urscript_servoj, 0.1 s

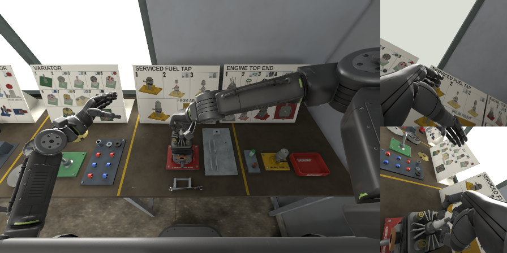R joints 98 26 -114 114 56 -42 57, 455 32 214, 0 0 -100, 64 76 0, 0, tips 7 32 90, 22 45 92, 5 37 60, -8 34 54, -18 33 48. L joints -7 34 14 117 84 -37 32, 504 256 299, 38 -90 -22, -92 -35 -17, 81, tips 13 10 103, 18 -89 104, 3 -89 105, -11 -90 102, -24 -88 86. Torso joints 811. Base. Head 0 53. Camera 128 1 673, 60 0 -80, 0 -100 0
servoj([1.7110, 0.4495, -1.9900, 1.9907, 0.9688, -0.7364, 0.9914]) # right
rq_move(255) # right
set_thumb([0.007, 0.032, 0.090]) # right
set_index([0.022, 0.045, 0.092]) # right
set_middle([0.005, 0.037, 0.060]) # right
set_ring([-0.008, 0.034, 0.054]) # right
set_little([-0.018, 0.033, 0.048]) # right
servoj([-0.1170, 0.5958, 0.2382, 2.0380, 1.4743, -0.6455, 0.5642]) # left
rq_move(0) # left
set_thumb([0.013, 0.010, 0.103]) # left
set_index([0.018, -0.089, 0.104]) # left
set_middle([0.003, -0.089, 0.105]) # left
set_ring([-0.011, -0.090, 0.102]) # left
set_little([-0.024, -0.088, 0.086]) # left
set_torso([0.811])
set_base([0.000, 0.000, 0.0000])
set_head([-0.0014, 0.9209])

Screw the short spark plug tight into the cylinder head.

servoj([1.7091, 0.4500, -1.9911, 1.9894, 0.9672, -0.7353, 0.9908]) # right
set_thumb([0.014, 0.037, 0.088]) # right
set_index([0.018, 0.039, 0.088]) # right
set_middle([0.005, 0.037, 0.059]) # right
set_base([0.000, 0.000, -0.0001])
